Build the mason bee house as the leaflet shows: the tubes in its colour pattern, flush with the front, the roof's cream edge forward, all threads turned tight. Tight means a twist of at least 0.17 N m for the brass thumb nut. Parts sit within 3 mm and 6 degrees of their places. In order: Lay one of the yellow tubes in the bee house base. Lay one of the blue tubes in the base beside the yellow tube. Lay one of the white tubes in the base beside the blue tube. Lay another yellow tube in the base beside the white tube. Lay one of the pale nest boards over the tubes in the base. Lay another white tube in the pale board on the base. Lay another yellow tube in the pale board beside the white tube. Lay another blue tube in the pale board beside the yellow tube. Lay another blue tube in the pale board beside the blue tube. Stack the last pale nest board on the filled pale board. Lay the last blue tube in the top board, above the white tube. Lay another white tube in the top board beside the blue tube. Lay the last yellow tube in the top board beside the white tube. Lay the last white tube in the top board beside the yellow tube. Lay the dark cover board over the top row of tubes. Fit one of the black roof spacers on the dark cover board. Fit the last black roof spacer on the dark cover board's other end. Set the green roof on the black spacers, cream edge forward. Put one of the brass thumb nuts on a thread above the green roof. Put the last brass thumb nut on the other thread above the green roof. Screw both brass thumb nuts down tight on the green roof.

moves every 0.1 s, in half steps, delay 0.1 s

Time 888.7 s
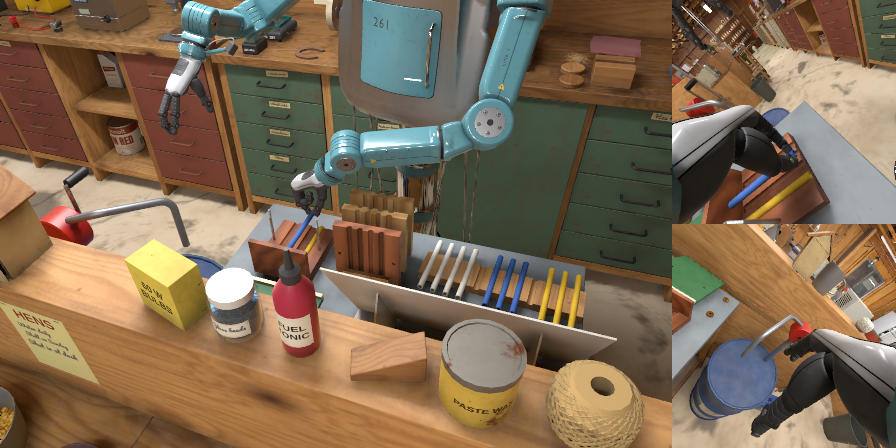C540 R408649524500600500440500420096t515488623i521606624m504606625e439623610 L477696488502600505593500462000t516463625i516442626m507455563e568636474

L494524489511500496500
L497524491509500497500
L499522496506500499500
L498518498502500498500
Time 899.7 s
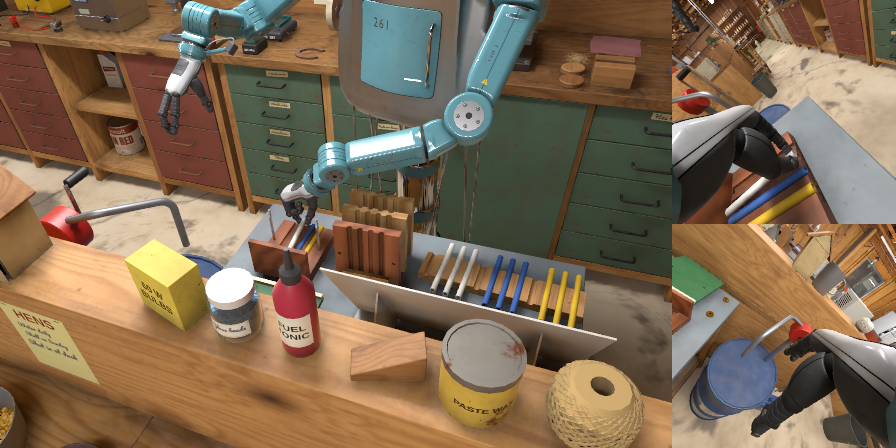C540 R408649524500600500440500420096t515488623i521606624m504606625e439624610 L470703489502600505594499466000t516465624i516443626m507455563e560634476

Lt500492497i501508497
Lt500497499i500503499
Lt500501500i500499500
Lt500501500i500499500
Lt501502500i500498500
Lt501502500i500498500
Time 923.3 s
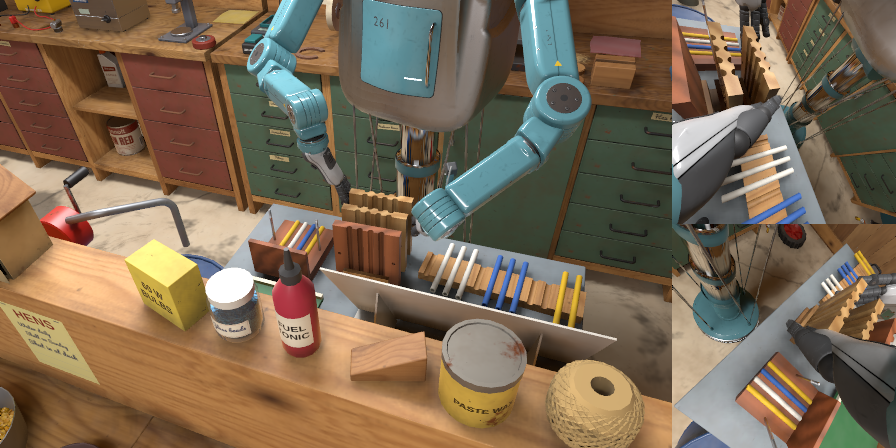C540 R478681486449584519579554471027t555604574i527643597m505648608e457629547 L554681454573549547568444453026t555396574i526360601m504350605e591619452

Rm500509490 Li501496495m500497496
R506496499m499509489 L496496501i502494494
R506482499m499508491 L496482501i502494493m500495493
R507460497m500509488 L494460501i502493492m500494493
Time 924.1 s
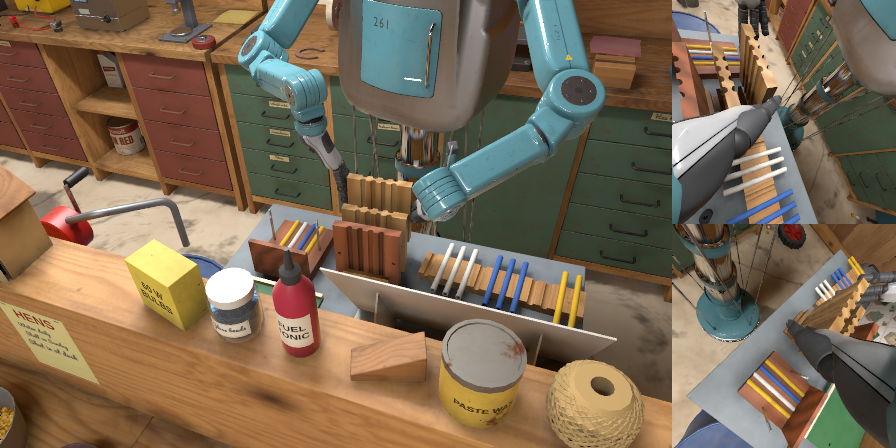C540 R477666486448583519578555471027t555604574i527643597m504648609e450620543 L554665454573550547568443454029t555396574i526358598m504347602e598611447

R491394503490500498500m501513482e455428490 L480392511486500508500e522448479
R483404507488500500500m501513481e451428502 L471400515480500513500m501496495e516442480
R476428510486500502500m501513481e459452515 L464424518473500516500i503494493e511448484
R474454510484498501500m501513480 L460450520469498515500
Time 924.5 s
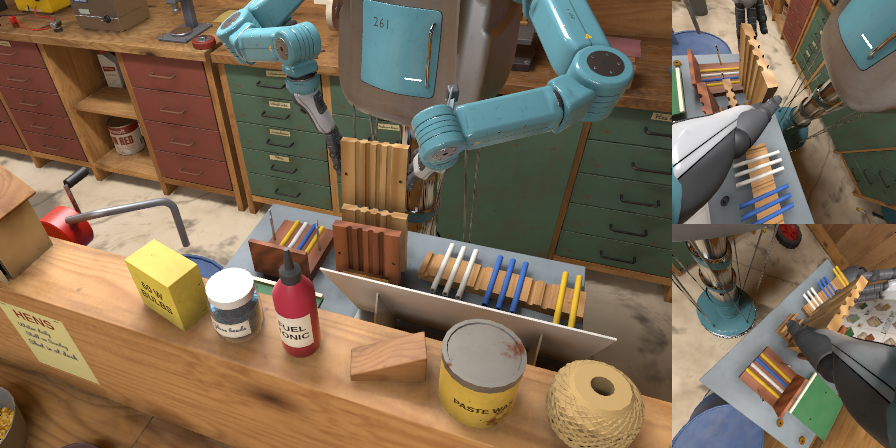C540 R473645488446583514576556467027t555604574i527643597m504649608e441606544 L550644456571559538571441461029t555396574i526357598m504347602e602599443

R472476509482498501500m501513480 L458476519467498517500
R472492509479500503500m501513479 L458492519467500517500i503494492
R472504509479500503500m501513478 L458502521467502517500i503495493
R472508509481498503500m500512479 L456508521466502519500m500496495
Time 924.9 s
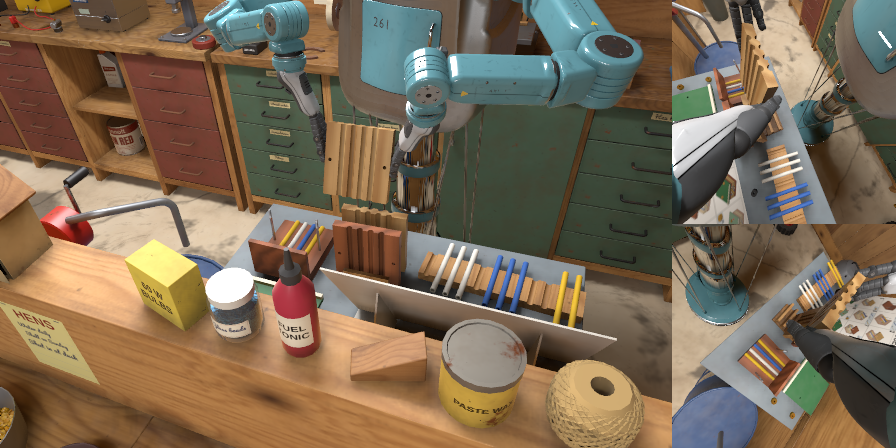C540 R465642490441581504573555459028t555604574i527643597m505650606e435606552 L543641459565573522576439477029t555396574i526357598m505347602e600597442

R472512509482496501500m500510483 L454510523466500521500i504495493
R474514510481496503500m500510484 L454510523466502521500i504493491m501494493
R474514510481498503500m501510486 L454510523468502521500i505492490m501493492
R474514510481498503500m501511486e489518551 L452512520468504521500i505492489
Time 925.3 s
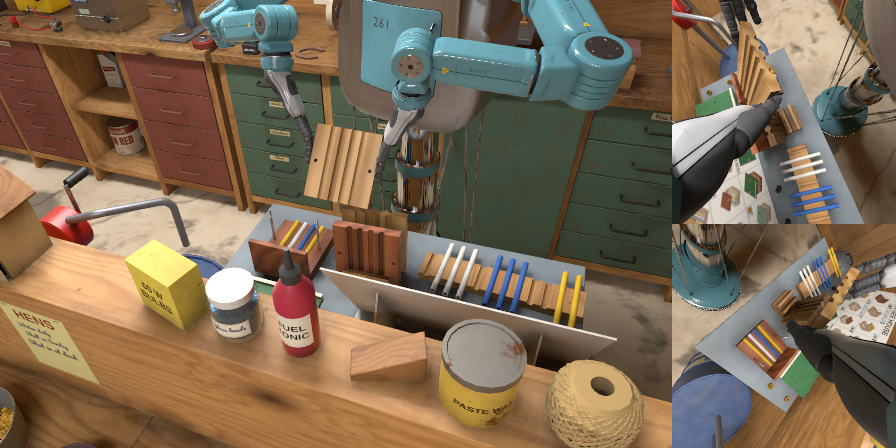C540 R457644492438578494570552452028t555604574i527643597m504651600e430608563 L536645462559581501581442492027t555396574i526360600m504348604e595597442

R474514508481496505500m501511487e494520550 L452514520466504523500i505491489
R474516508481496505500m501511487e491512551 L452514522466504523500i505491488m501492489
R474516508481496505500 L454516523466504521500i505491487
R474516508481496505500m501511487 L452516520466506521500i505491487m501493490
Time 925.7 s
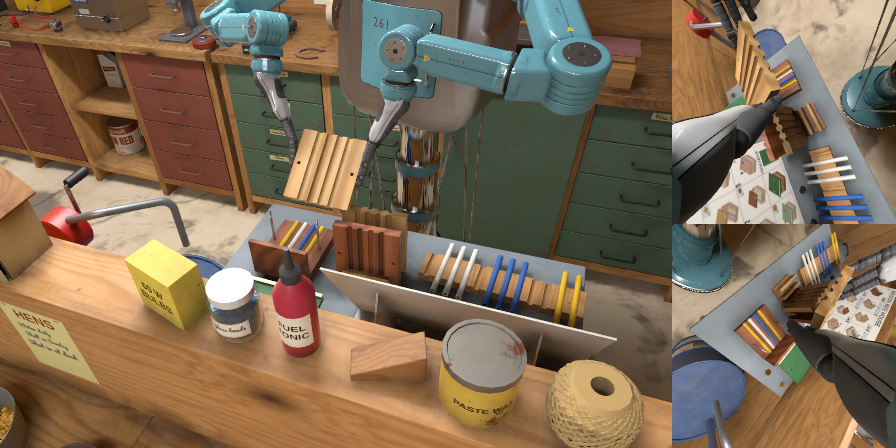C540 R448648494434573485567549445029t555604574i527643597m504652601e428610574 L528649464550584479586450506029t555396574i526358598m504347602e587600443

R476516508481496505500m501511487 L452518520466506521500m501494492
R476518508481496503500m501511487 L452520518466506521500i504493490
R477518506481496503500 L452522518466506521500
R475522506481496503500m500512486 L453526516466506521500i503493491m500495492
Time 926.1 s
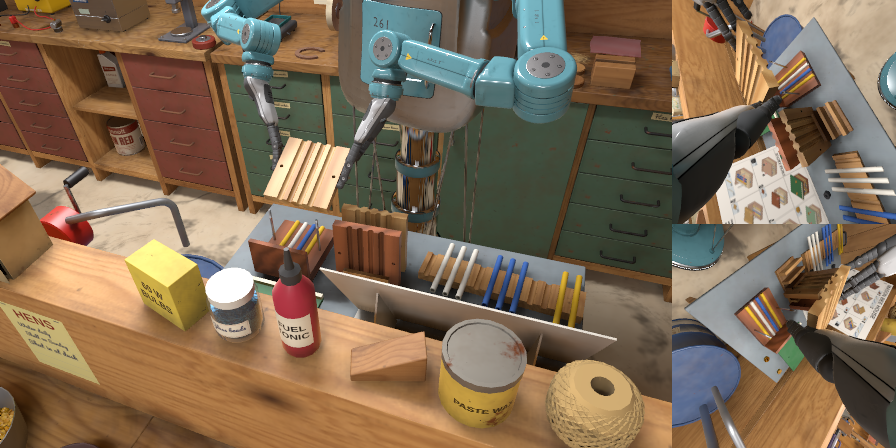C540 R440651496430567476565545438028t555604574i527643597m505651603e427611585 L519654466542580457591461517030t555396574i528357596m505345601e576605446

R477538506481496503500m500512486 L453540516466506519500i503493490
R479556505481496503500m499511486 L455558515469506517500m500494491e455532529
R487574504486494502500m499513482 L465578512477506514500i503493491m499496494e469536529
R498582502490494498500m499513483 L476584510486508510500i503491488m499496494
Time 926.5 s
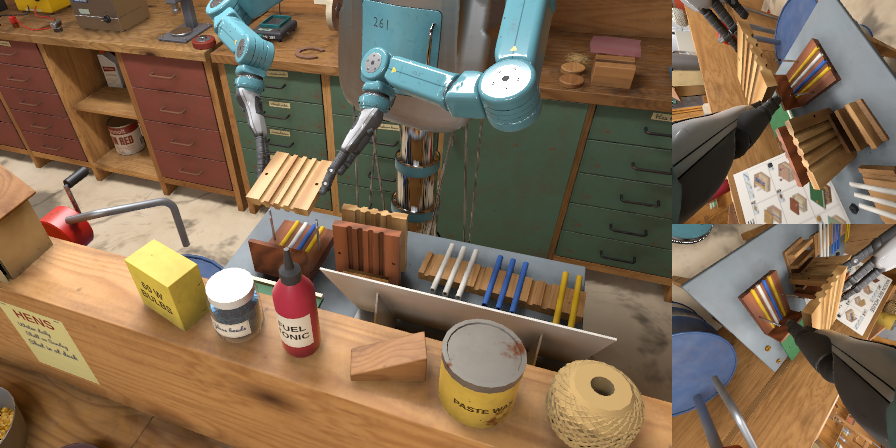C540 R432661497427560469562541433027t555604574i527643597m505649606e429614594 L511664467534571438594475524030t555396574i528356595m505345599e567612452

R508568499m499515480 L485570508i502492489m499496494
R513546496m499513482 L489546506499506506500i502494492m499498497
R515524496m499515478 L489520506i502495493m500499499
L491504507
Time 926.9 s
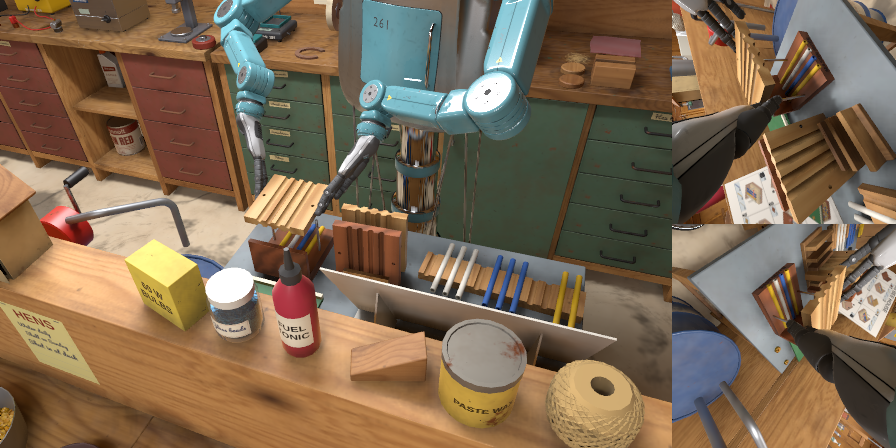C540 R430674497426559467562540432028t555604574i527643597m504651605e432618595 L510678467533568435595478524031t555396574i528355595m504345599e567618456

Rm499514480 Li502495493m500499499
Rm500513480 Lm500497496
Rm500513479 Li501494492m500497496
Li501494492
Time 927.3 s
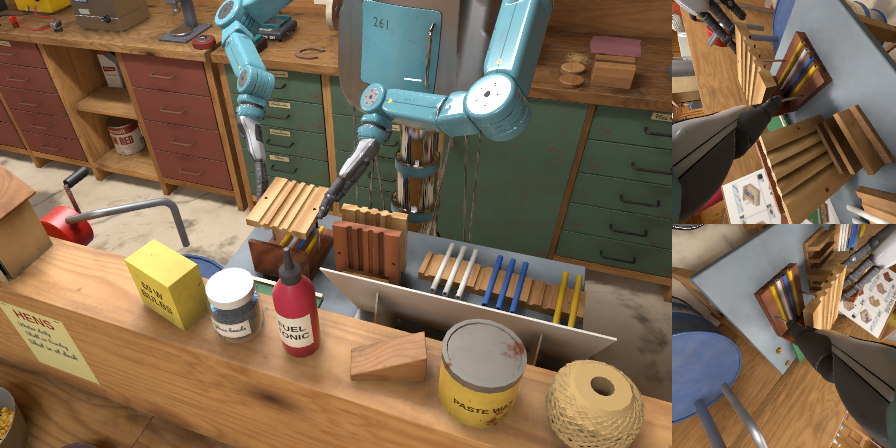C540 R430674497426559467562539432029t555604574i527643597m504652603e432619595 L510678467532569435595478524029t555396574i527357598m504348602e567618456

Rm500513481 Lm501496496
Li502494492
Rm500513481
Rm500512482 Lm502496496
R517500497 Lm502495495
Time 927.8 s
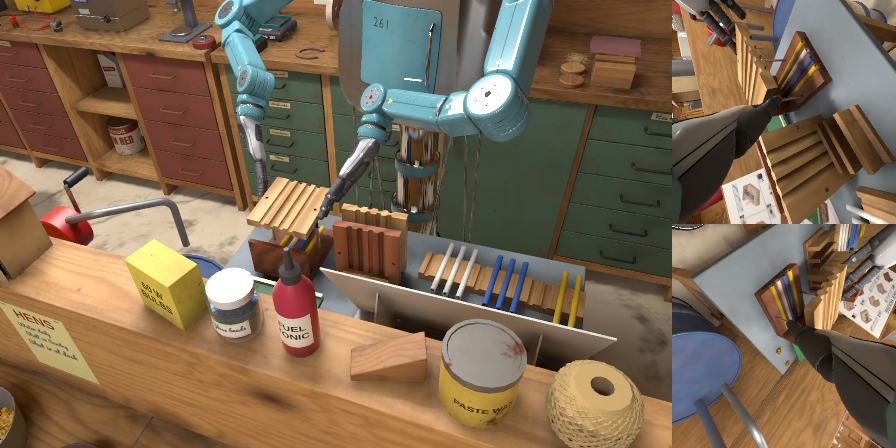C540 R430674497426559467562540432030t555604574i527643597m504654601e432618595 L510678467532569435595478524028t555396574i527358599m503348603e567618456

R517506497495496495500m501512483 L489496506498504502500m502495494
R516514499491496492500 L489498506494506499500i501494490m502494493
R516518499489496492500 L488498508494506499500m502494492
R516520499489496492500m500512481 L490498509494506499500
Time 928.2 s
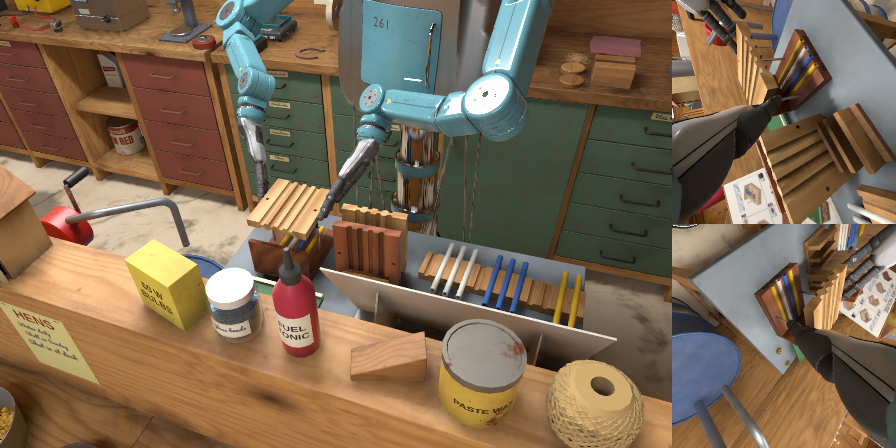C540 R430676498427559466562537430030t555604574i527643597m505654602e433620596 L510678467533566433594477524029t555396574i527357598m504347603e566618457

R516518499m500512482 L491504507i502492487
R516516499495494493500m499512482 L491508507498506502500i502491486
R515514494m499512481 L491510507i502491485
R515512494m499512482 L491512507i501491485m503494491
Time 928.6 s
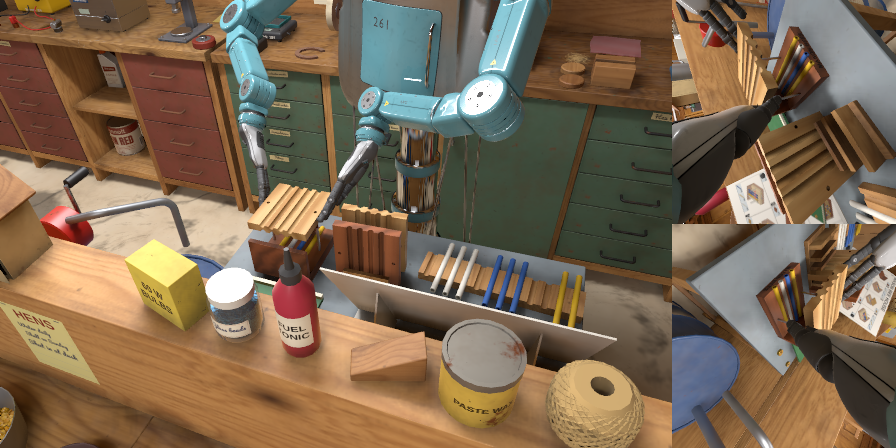C540 R430680498428559464562533429030t555604574i527643597m504654602e434622597 L510680467534563430594477525029t555396574i527357598m504347603e565619458

R517506497m500512481 Li501492485m503494492
Li501495490m503494491
Li501493487
Li502492485
